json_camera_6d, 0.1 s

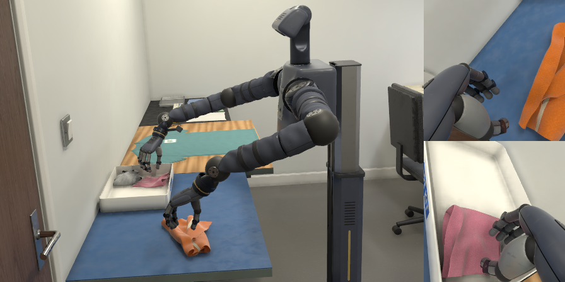R -257 118 2246, 3 97 23, -63 19 -76, 36, tips 15 21 124, 21 73 125, 4 72 125, -12 73 121, -28 75 109. L -83 250 1544, -3 96 28, 95 12 -30, 40, tips 15 -19 124, 21 -74 126, 4 -74 126, -13 -75 121, -28 -77 109. Base. Camera 748, -6 -96 -26
{"right": {"position": [-0.257, 0.118, 2.246], "rotation": [0.780, 0.122, -0.614, -0.626, 0.194, -0.755], "gripper": 0.036, "thumb": [0.015, 0.021, 0.124], "index": [0.021, 0.073, 0.125], "middle": [0.004, 0.072, 0.125], "ring": [-0.012, 0.073, 0.121], "little": [-0.028, 0.075, 0.109]}, "left": {"position": [-0.083, 0.250, 1.544], "rotation": [0.316, -0.260, 0.912, 0.948, 0.118, -0.295], "gripper": 0.040, "thumb": [0.015, -0.019, 0.124], "index": [0.021, -0.074, 0.126], "middle": [0.004, -0.074, 0.126], "ring": [-0.013, -0.075, 0.121], "little": [-0.028, -0.077, 0.109]}, "base": [0.000, 0.000, 0.000]}

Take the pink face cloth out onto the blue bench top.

{"right": {"position": [-0.255, 0.126, 2.253], "rotation": [0.835, 0.099, -0.541, -0.549, 0.214, -0.808], "gripper": 0.036, "thumb": [0.015, 0.021, 0.124], "index": [0.021, 0.072, 0.125], "middle": [0.004, 0.072, 0.125], "ring": [-0.012, 0.073, 0.121], "little": [-0.028, 0.075, 0.109]}, "left": {"position": [-0.083, 0.250, 1.544], "rotation": [0.316, -0.261, 0.912, 0.948, 0.118, -0.295], "gripper": 0.040, "thumb": [0.015, -0.019, 0.124], "index": [0.021, -0.075, 0.125], "middle": [0.004, -0.074, 0.125], "ring": [-0.013, -0.075, 0.122], "little": [-0.028, -0.077, 0.109]}, "base": [0.000, 0.000, 0.000]}
